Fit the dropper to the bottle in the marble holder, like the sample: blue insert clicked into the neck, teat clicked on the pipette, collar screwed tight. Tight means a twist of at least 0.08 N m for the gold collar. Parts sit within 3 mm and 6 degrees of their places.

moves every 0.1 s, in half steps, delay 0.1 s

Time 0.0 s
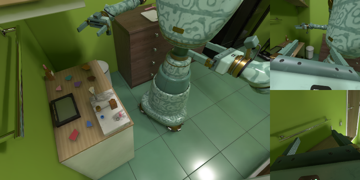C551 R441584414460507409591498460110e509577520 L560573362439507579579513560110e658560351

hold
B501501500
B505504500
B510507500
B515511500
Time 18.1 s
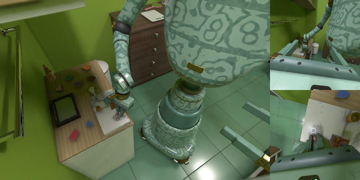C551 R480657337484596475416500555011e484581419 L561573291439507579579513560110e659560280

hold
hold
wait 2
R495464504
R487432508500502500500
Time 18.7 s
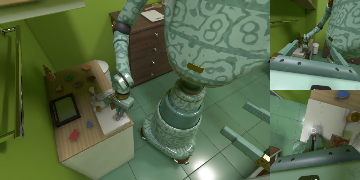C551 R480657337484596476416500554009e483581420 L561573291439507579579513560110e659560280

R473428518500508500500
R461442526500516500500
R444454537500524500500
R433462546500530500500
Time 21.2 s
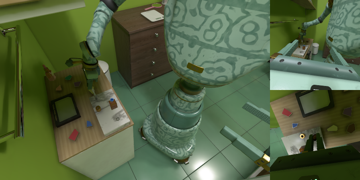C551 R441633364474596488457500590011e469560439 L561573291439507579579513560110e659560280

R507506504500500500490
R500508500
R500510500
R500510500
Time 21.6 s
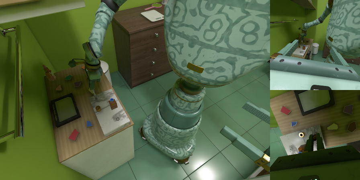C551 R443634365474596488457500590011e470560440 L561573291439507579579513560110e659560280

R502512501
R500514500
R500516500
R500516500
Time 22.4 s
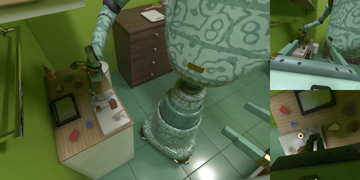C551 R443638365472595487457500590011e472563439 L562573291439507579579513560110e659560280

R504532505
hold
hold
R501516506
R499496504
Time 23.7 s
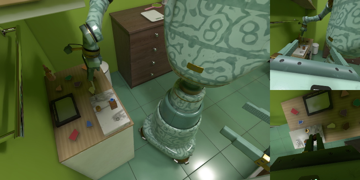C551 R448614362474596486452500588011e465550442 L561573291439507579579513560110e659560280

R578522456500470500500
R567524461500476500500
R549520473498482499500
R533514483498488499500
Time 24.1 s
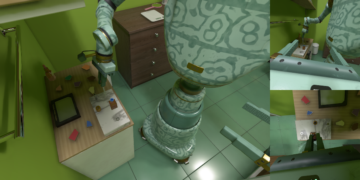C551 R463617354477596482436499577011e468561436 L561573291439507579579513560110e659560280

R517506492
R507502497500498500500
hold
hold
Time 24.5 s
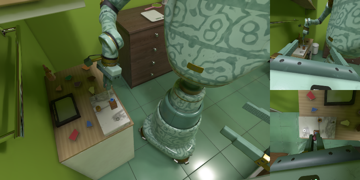C551 R468619351479596480432500573011e470564434 L561573291439507579579513560110e659560280

hold
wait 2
R505504503
R508510506
R508510506
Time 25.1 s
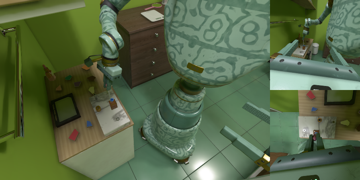C551 R468619352479596480432500573011e470564434 L561573291439507579579513560110e659560280

R503508502
R501510498
R500516500
R500526500
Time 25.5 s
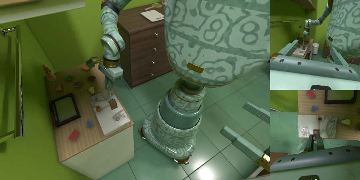C551 R469622352479596480432500573011e471565435 L561573291439507579579513560110e659560280

R502536501
R502548501
R502558501
R500558500
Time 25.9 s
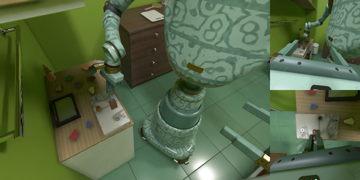C551 R469632352479596480432500573011e474568434 L561573291439507579579513560110e659560280

R500550500
R500536500
R501524503
R501512503
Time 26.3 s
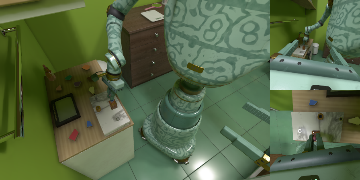C551 R469640352479596480432500573011e477571433 L561573291439507579579513560110e659560280

hold
R500502500
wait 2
R500502500500500500525
hold
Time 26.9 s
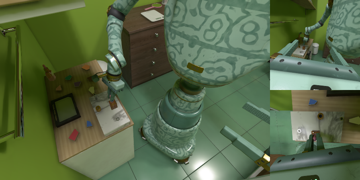C551 R469641352478596480432500573011e477571433 L561573291439507579579513560110e659560280

hold
hold
hold
hold
R500464500
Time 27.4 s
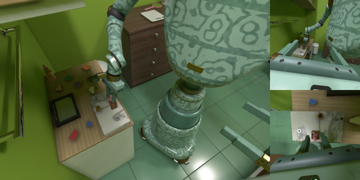C551 R469641352478596480432500573036e477571433 L561573291439507579579513560110e659560280

R497428501500500500506
R489406498503496499500
R481410492503486499500
R480442491506460502500
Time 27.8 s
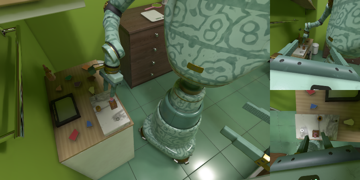C551 R467627352479596480430499572042e473567434 L561573291439507579579513560110e659560280

R483484493511436502500
R484510494513424502500
R483520493513422502500
R480528494513420502500
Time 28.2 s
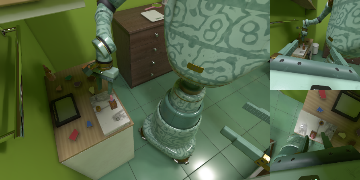C551 R464624350487597480406494534042e467560433 L561573291439507579579513560110e659560280

R477534494512420503500
R476538493512422503500
R476540493512420503500
R476542493513420502500
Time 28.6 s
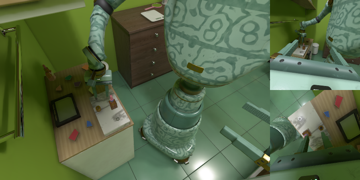C551 R459631349495599484403492478042e464560429 L561573291439507579579513560110e659560280

R475542495513420502500
R475540495512422503500
R475540495512422503500
R476536496512422503500
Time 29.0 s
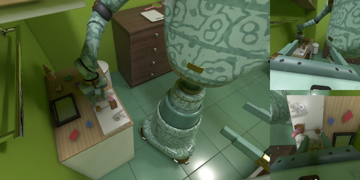C551 R454640347500600493430495429042e463563421 L561573291439507579579513560110e659560280

R479532495512428503500
R485532497508452503500
R489534498502478501500
R494524501
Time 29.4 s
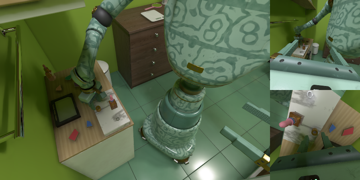C551 R449648346500600500466500406042e464566412 L561573291439507579579513560110e659560280

hold
hold
hold
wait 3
R503518502
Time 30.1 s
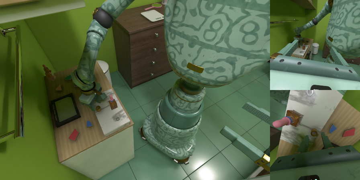C551 R449650346500600500466500406042e465567412 L561573291439507579579513560110e659560280

R508536503
R508538503
R503528502
R499514502
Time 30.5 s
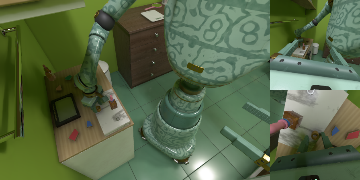C551 R450656347500600500466500406042e467569410 L561573291439507579579513560110e659560280

hold
hold
R500498500500500500460
R500500500500500500460
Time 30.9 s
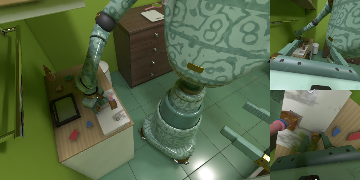C551 R450657347500600500466500406042e467570410 L561573291439507579579513560110e659560280

R500500500500500500473
hold
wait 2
R504474501500496500500
R509452504500486500500
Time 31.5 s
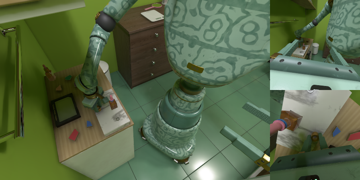C551 R450657347500600500466500406025e467570410 L561573291439507579579513560110e659560280

R513450506500462500500
R517462507500438500500
R520464509500424500500
R522462510500422500500
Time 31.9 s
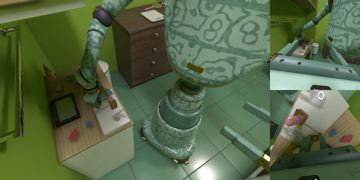C551 R453648348500600500491500400025e464565414 L561573291439507579579513560110e659560280

R524460511500422500500
R525460510501422498500
R524462511501424498500
R524460511499424497500
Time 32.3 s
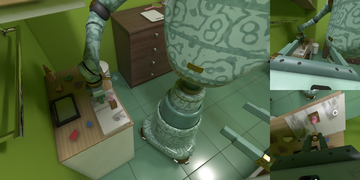C551 R457640350499600500546500411025e461560418 L561573291439507579579513560110e659560280

R524460511498422499500
R525460510500422500500e493484514
R525462510500424500500
R525464510501424498500
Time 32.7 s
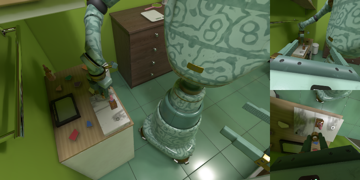C551 R463631352500600500589500455025e458555422 L561573291439507579579513560110e659560280

R520468509501422498500
R516476508501424498500
R514484507498434499500
R517496507498448499500
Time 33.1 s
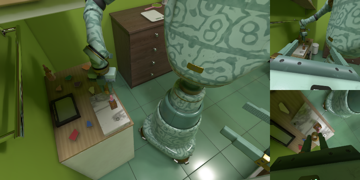C551 R467625354500600500600500507025e457552424 L561573291439507579579513560110e659560280

R516516506500470500500
R509532504
R503526502
hold
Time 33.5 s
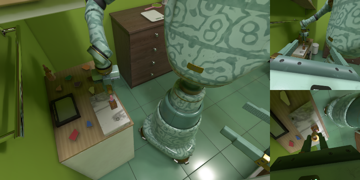C551 R469628355500600500597500526025e458553424 L561573291439507579579513560110e659560280

hold
hold
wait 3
R501502491
R500504483
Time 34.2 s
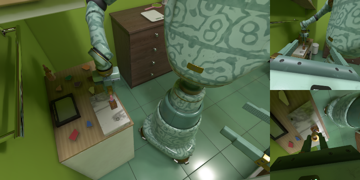C551 R470629355500600500597500525025e458554424 L561573291439507579579513560110e659560280

R500506486
R499508494
R499522502
R501534503
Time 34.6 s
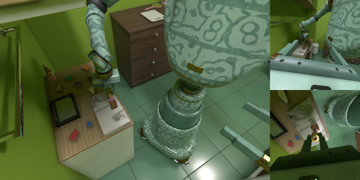C551 R469631353500600500597500525025e459556421 L561573291439507579579513560110e659560280

R502540501
R501536498
R500530500
R502526501
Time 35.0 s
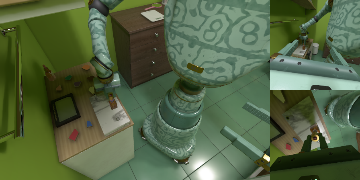C551 R469638353500600500597500525025e460559420 L561573291439507579579513560110e659560280

R499524502
R500520500
hold
hold
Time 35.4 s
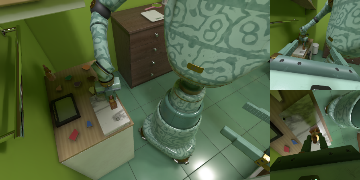C551 R469643353500600500597500525025e462561420 L561573291439507579579513560110e659560280

hold
hold
R500504500500544500500
R500504500500590500500
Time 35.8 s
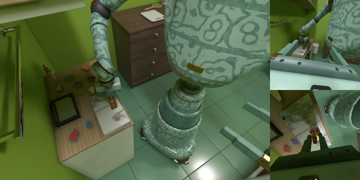C551 R469643353500600500597500523025e462562420 L561573291439507579579513560110e659560280

R499504502500612500500
R499504502500614500500e514514507
R499504502500616500500
R500504500500616500500
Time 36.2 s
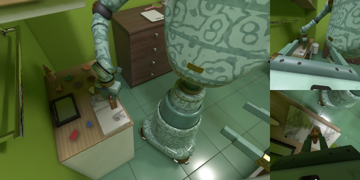C551 R469644353500600500591500458025e464563420 L561573291439507579579513560110e659560280

R500504500500614500500
R500504500502616501500
R499504502500614500500
R499504502500614500500e517518507
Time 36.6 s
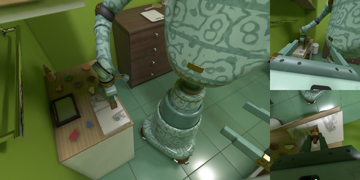C551 R470644353500600500521500402025e467566422 L561573291439507579579513560110e659560280

R499504502502614501500
R499504502502616501500
R499504502502614501500
R499504502502614501500
